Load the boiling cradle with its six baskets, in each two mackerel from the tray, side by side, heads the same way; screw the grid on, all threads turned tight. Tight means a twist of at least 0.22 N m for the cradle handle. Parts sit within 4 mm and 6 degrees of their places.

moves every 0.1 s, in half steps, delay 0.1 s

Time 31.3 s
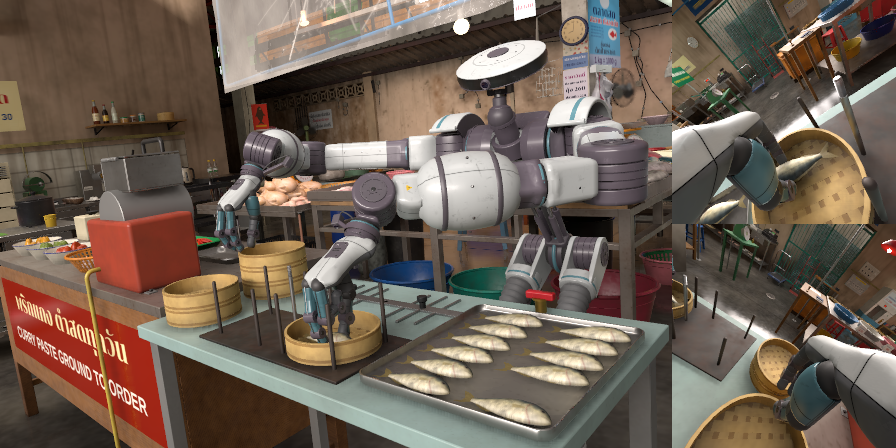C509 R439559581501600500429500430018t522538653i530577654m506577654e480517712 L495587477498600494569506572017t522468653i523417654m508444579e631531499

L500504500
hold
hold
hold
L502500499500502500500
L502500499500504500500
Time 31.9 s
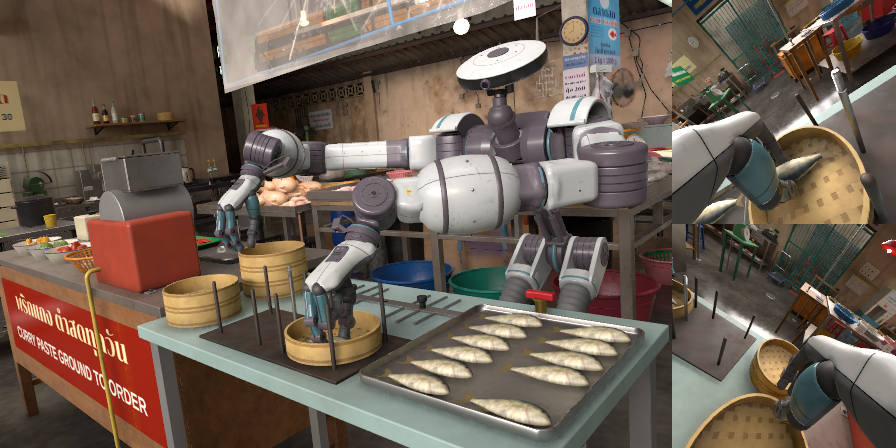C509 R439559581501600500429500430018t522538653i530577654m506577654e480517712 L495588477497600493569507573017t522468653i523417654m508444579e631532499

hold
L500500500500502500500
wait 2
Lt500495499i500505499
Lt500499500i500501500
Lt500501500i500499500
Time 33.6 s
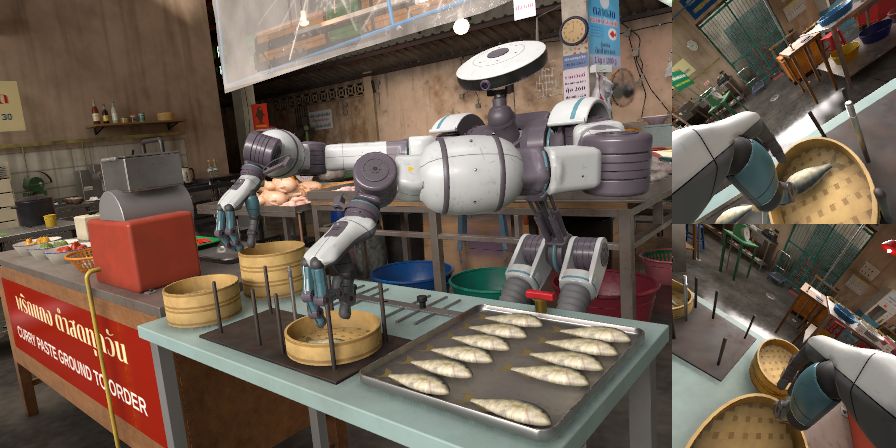C509 R439559581501600500429500430018t522538653i530577654m506577654e480517712 L496575476497600493570507571020t522470653i523413655m509447591e632527499

L557408469503498500500m500499502e547458485
L577432458503498497500e566470482
L592458451504500499500e582486480
L598482446504500499500e590498480
L601502443e593506484
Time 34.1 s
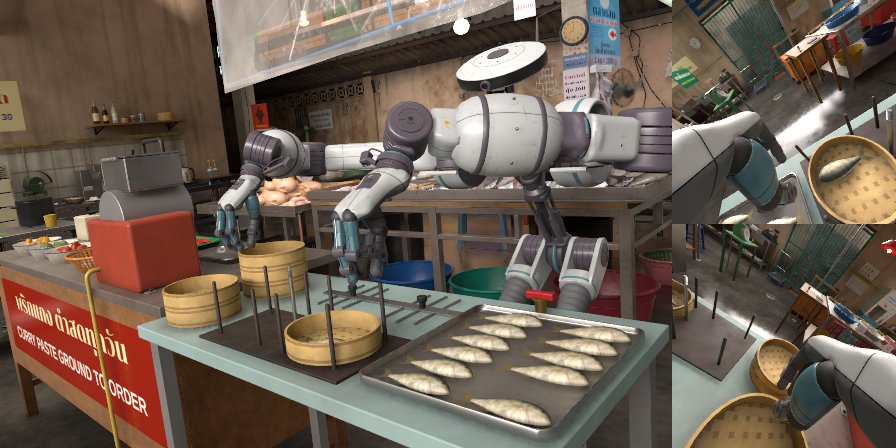C509 R439559581501600499429500430018t522538653i530577654m506577654e480517712 L513557467497600496570505572020t521470653i523413655m509446593e646519495

L599520444503498497500e591512488
L599530444e590516490
Re500496500 L597538448e589520494
L596542447503500500500e590520499
L595544448504498499500e585518503
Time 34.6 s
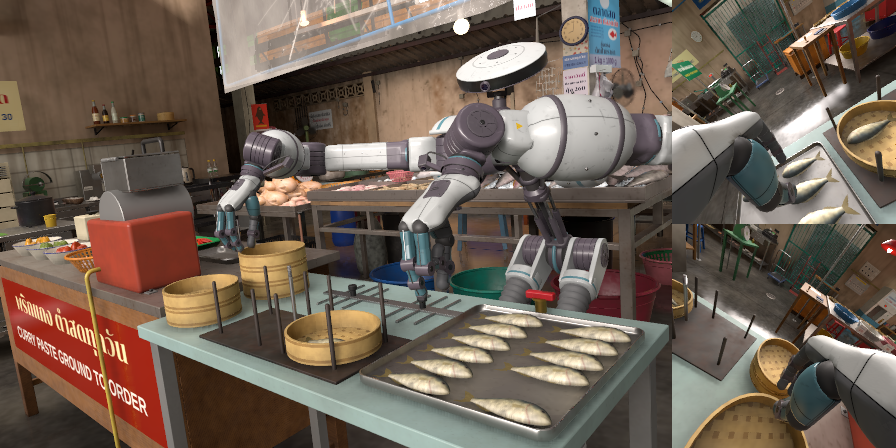C509 R439559581501600500429500430018t522538653i530577654m506577654e480517712 L538563453498600497569503572020t521470653i523413655m509446593e669522491

L595548448504498499500e575520503
L590550449e572520506
L592550448502500499500e572518508
L590546452503500500500e571514511
L583540456503498500500
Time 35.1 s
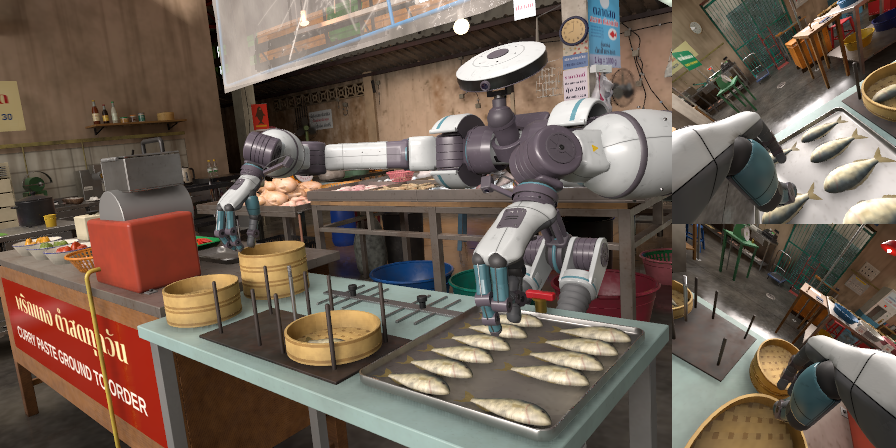C509 R439559581501600499429500430018t522538653i530577654m506577654e480517712 L560574441499600499568502573020t521470653i523413655m509446593e689527493

L563530466
L539522478502500499500
L521512488
L511506494
hold
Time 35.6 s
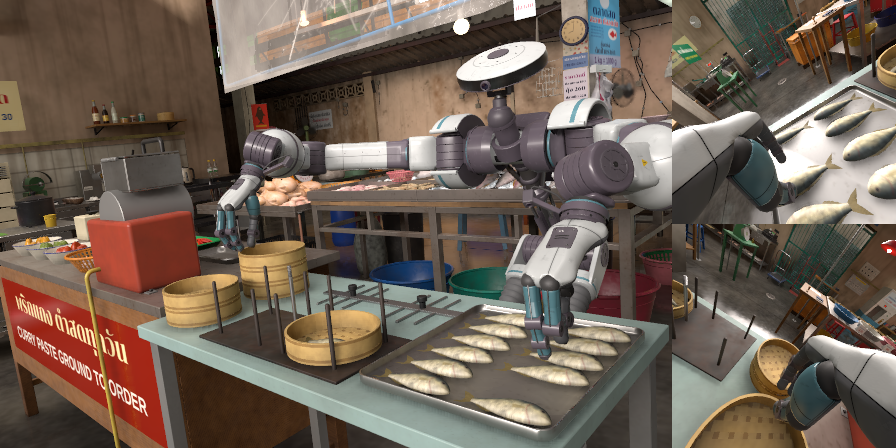C509 R439559581501600500429500430018t522538653i530577654m506577654e480517712 L574581433499600501568500573020t521470653i523413655m509446593e700529495

hold
hold
L500510500
L500520500
L502532499
L502538499500498500500
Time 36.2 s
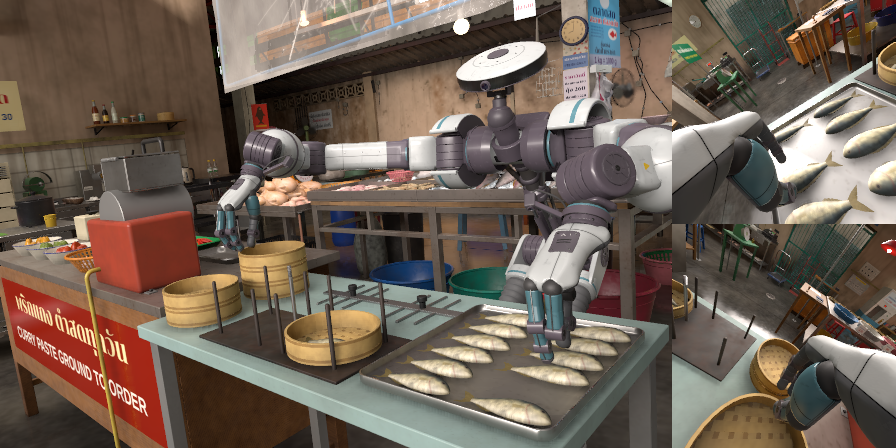C509 R439559581501600500429500430018t522538653i530577654m506577654e480517712 L575583433499600501568500573020t521470653i523413655m509446593e700530495

L502540499
L500534500e500504500
L500524500
L502514499
L500508500
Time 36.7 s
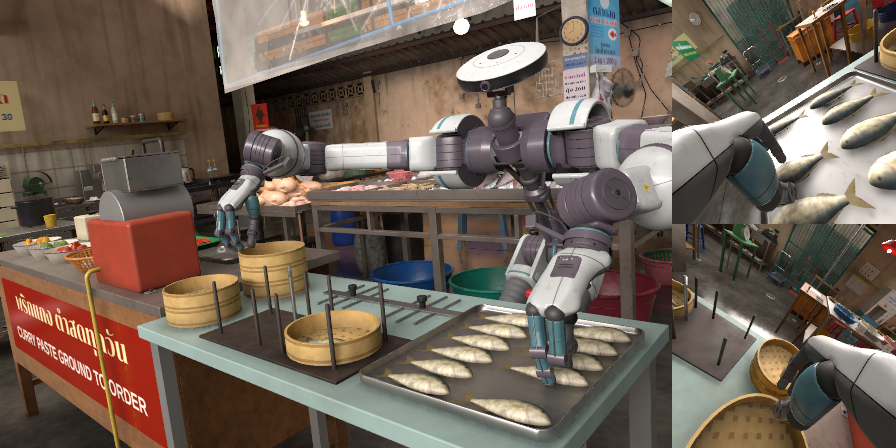C509 R439559581501600500429500430018t522538653i530577654m506577654e480517712 L575592433499600501567500574020t521471653i523413655m509446593e700532495

L500508500
Li499500500
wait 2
Lt500497500i500502500
Lt500495500i500504500
hold
Lt500499500i500501500
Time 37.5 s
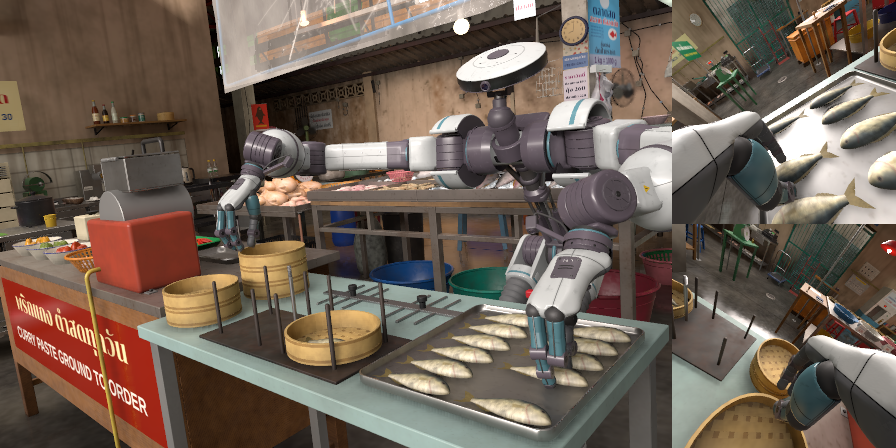C509 R439559581501600500429500430018t522538653i530577654m506577654e480517712 L575592433498600501567501574018t521469653i522414655m509446593e700532495

Lt501496499i501505499m500500499
Lt501491498i501509498m500501496
Lt501489497i501512497
Lm500500496
Lt501490498i502511498m500500496
Lm500500496
L503500500m500500496
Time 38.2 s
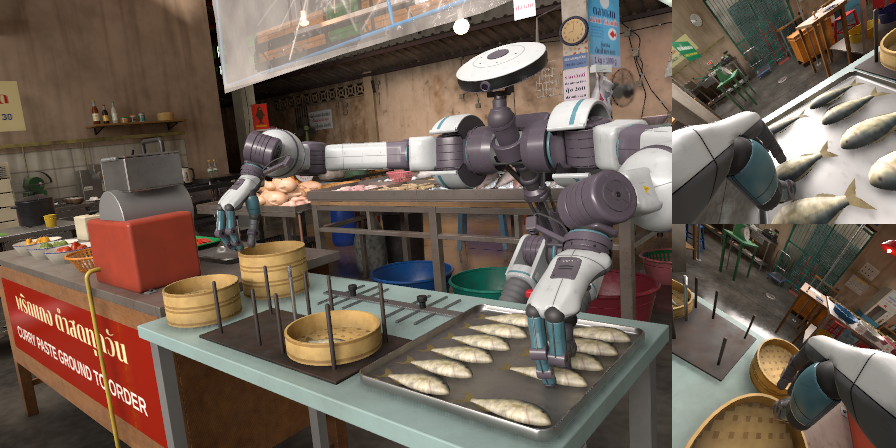C509 R439559581501600500429500430018t522538653i530577654m506577654e480517712 L575592433498600500567501574015t521467653i523416654m509446587e700532495

L501490502
L498470501t501490498i501512497m500500496
L495448504499502498500
L485430513497502500500t501489498m500499497
L468418524e483472496
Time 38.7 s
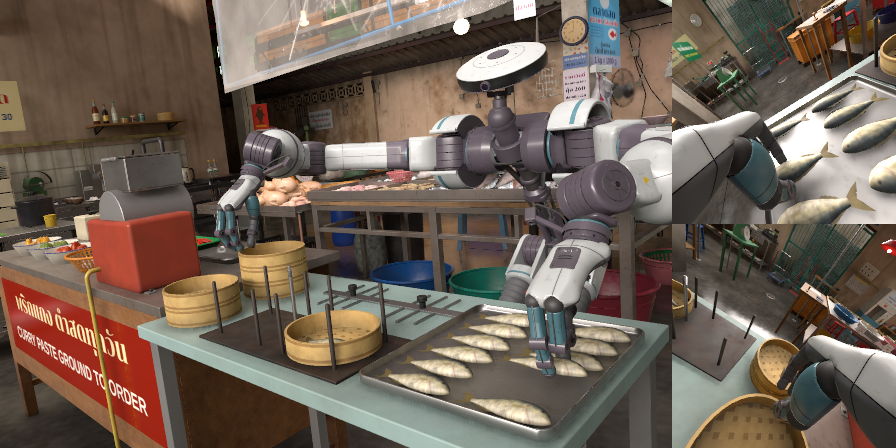C509 R439559581501600500429500430018t522538653i530577654m506577654e480517712 L575587433499600500568500574015t521467653i523417654m509446581e700531495

L450414536496500501500e471470493
L434420546496502501500m500499498e456472490
L424436555496502501500e451478491
L418442557496502501500
L416452561496502501500
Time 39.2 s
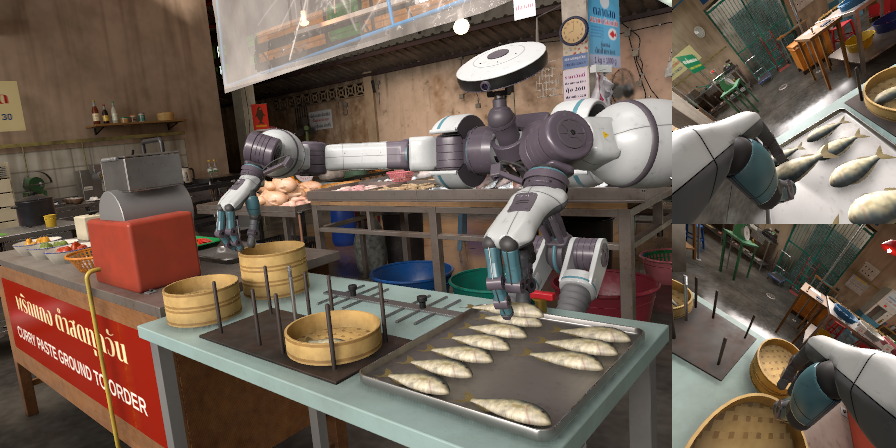C509 R439559581501600500429500430018t522538653i530577654m506577654e480517712 L562567442498600497569504573016t521467653i523417654m509445578e692524493

L414458563496502501500
L411466565496502501500e428482494
L410470566494502502500e425480497
L408478568494502502500e422486499
L407482566494502502500e414490503
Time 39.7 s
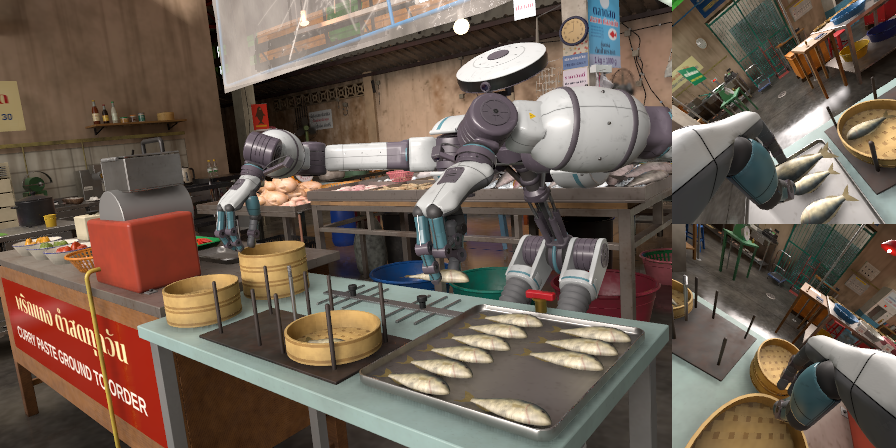C509 R439559581501600500429500430018t522538653i530577654m506577654e480517712 L540557458497600493570507571016t521467653i523417654m509444578e674520491

L407492566e417492506
L407498566496502501500e417494509
L410514566494502502500e414502511
L413530564494502502500e421510514
L424552555494502502500e426522514
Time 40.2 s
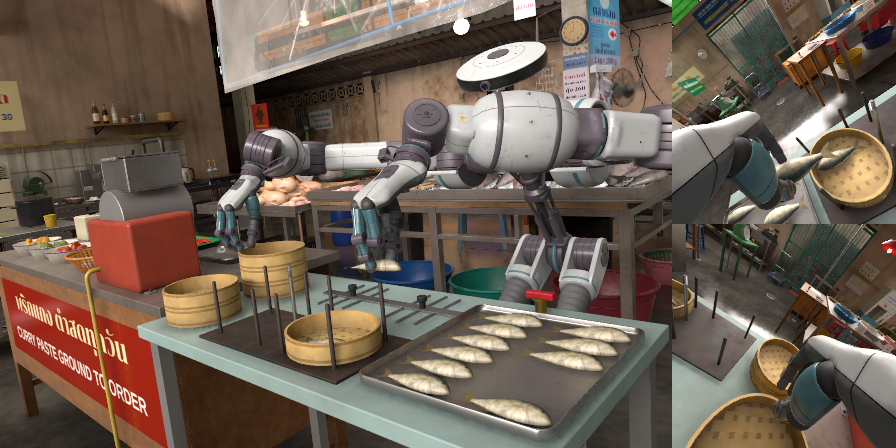C509 R439559581501600500429500430018t522538653i530577654m506577654e480517712 L516555475495599489571511570016t521467653i523417654m509444578e653519493

L440576544494502502500e445534512
L462586529e468540508
L481578515497500503500e485538504
L495554504497500503500e498528501
L501536502
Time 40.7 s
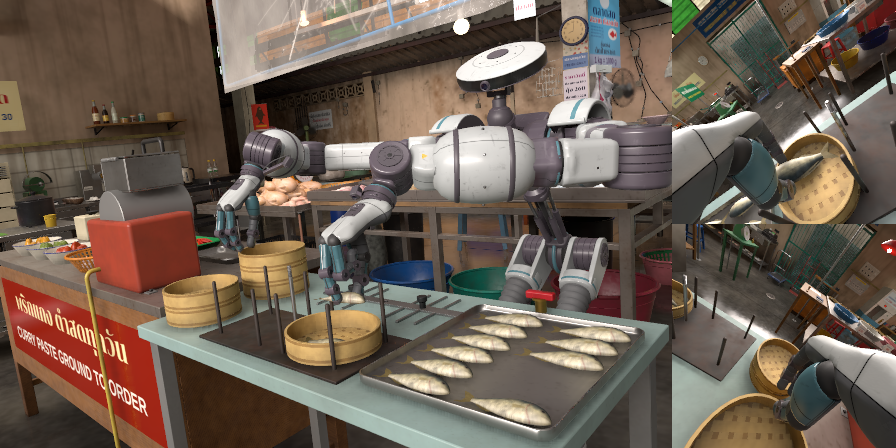C509 R439559581501600500429500430018t522539653i530577654m506577654e480517712 L503572485494599485571515569016t521467653i523417654m509444578e640526496

L500516500
hold
L500504500
hold
hold
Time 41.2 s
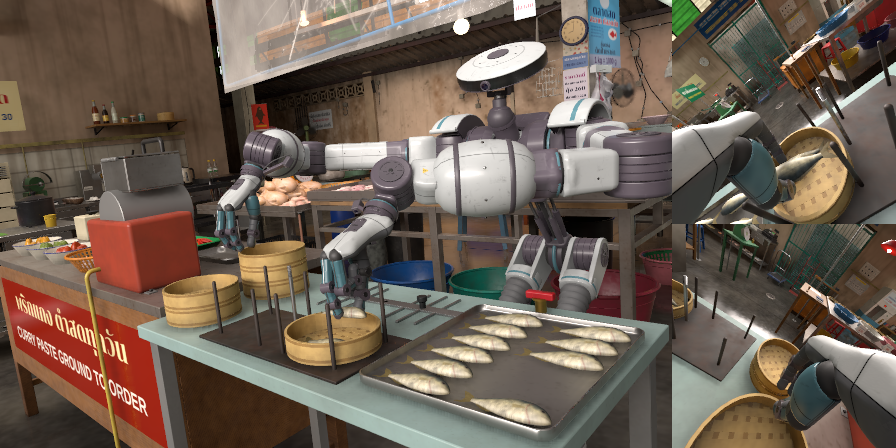C509 R439559581501600500429500430018t522538653i530577654m506577654e480517712 L503578485494599484571516569016t521467653i523417654m509444578e640529496

hold
R500512500 L500508500500498500500
R500524497501500502500 L500518500500496500500
R500540497 L499532498499496498500
R500546497 L499538498499496498500
R500544500 L500532500500498500500
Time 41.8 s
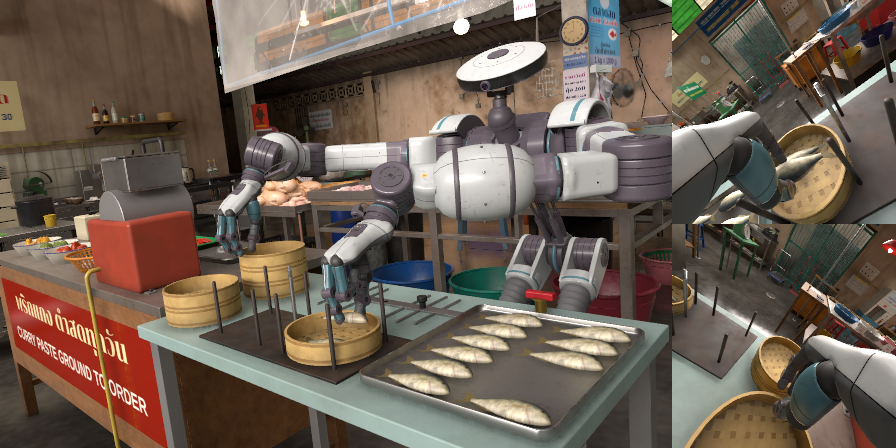C509 R439563581500600500429500430018t522539653i530577654m506577654e480518712 L503581485494599484570516570016t521467653i523417654m509444578e640531496

R498532501 L500520500
R501514502 L502508499e500498500
hold
R500500500 L500500500
hold
